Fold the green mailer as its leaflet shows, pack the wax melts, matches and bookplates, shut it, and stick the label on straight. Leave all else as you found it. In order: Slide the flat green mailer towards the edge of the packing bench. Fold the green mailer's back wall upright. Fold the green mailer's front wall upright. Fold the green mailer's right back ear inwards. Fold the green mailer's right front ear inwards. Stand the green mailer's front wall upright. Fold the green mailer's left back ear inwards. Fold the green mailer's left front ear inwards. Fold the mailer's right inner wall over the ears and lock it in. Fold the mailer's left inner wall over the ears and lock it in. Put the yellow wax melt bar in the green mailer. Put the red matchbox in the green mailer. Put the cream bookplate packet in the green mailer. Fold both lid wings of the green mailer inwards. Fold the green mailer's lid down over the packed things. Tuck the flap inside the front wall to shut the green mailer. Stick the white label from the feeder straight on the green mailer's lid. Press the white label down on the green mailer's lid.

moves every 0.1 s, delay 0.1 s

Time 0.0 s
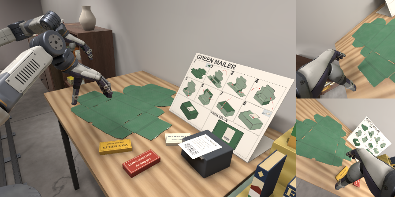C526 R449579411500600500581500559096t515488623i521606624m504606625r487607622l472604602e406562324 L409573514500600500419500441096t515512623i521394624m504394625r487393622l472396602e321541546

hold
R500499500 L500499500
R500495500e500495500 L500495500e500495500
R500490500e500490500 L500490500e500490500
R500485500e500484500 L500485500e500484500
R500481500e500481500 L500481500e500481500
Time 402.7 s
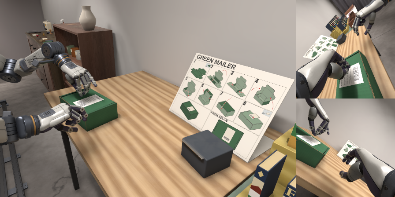C526 R440597398549574546555433551034t515523625i524571626m506572625r490540566l479539560e425532297 L427591450524597495422523558000t514457622i523449626m503449625r487448622l472396602e328582496

R517483498494497505500t500474498i500526498m500527499 L470474536499497501500t500549498i499452497m501454499r500454499e475492521
R517483498494497505500t500485498m500517499 L468480537499494502500t501535496i498467495r499470497
R518484497495497505500i500504499m500508499 L467487539499491504500i497484496m502484497r501487497
R518484497495497506500 L466492540499489505500t502505499r501493498
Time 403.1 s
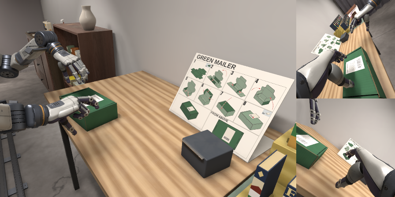C526 R446591397542581541557441557096t515490623i524605624m506604625r490540566l479539560e422522294 L415581464524597495419523554093t513508624i523399626m503400627r487400624l472397603e318579504

R518484497494498506500 L466494541498488505500t501501500r501495498
R517484498494498505500 L466495541498488505500i499500500m500499499
R516485498495498504500 L466496540498487505500
R515487498496498504500 L469496536498488504500
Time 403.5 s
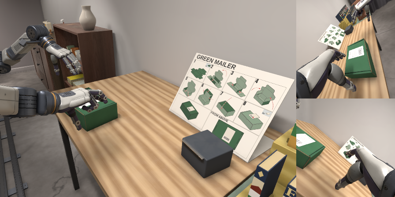C526 R453585396534587536559450564096t515488623i524606624m506606625r490540566l479539560e418514291 L401579480519598496410519540096t515513623i522394624m504394626r487394622l472397603e302575511

R512490498497498504500 L474497530499491504500
R509492499498498503500 L481498523499493503500
R506495499498499502500 L488499515500495502500
R504497500 L494499508
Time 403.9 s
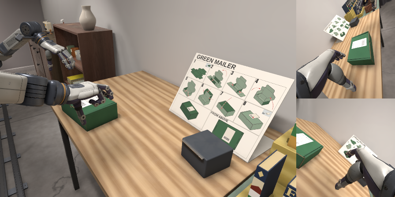C526 R458580395529590533560456568096t515488623i524606624m506606625r490540566l479539560e416510290 L390577493514599496405515526096t515513623i521394624m504394625r487393621l472397603e290571514

hold
L500500501
hold
hold
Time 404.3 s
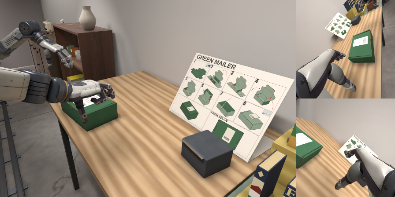C526 R459580395528591532560458568096t515488623i524606624m506606625r490540566l479539560e416510290 L389577495514599497404514524096t515513623i521394624m504394625r487393621l472397603e288570515

hold
hold
hold
hold
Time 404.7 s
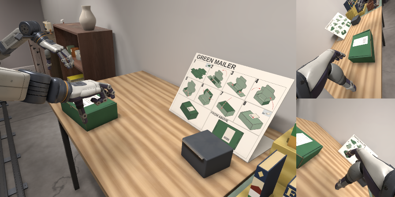C526 R459580395528591532560458568096t515488623i524606624m506606625r490540566l479539560e416510290 L389577495514599497404514524096t515513623i521394624m504394625r487393621l472397603e288570515

hold
hold
hold
hold
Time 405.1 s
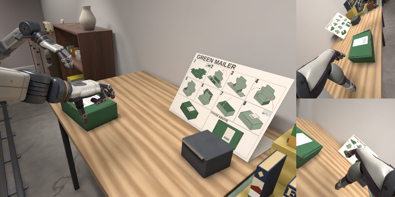C526 R459580395528591532560458568096t515488623i524606624m506606625r490540566l479539560e416510290 L389577495514599497404514524096t515513623i521394624m504394625r487393621l472397603e288570515

done
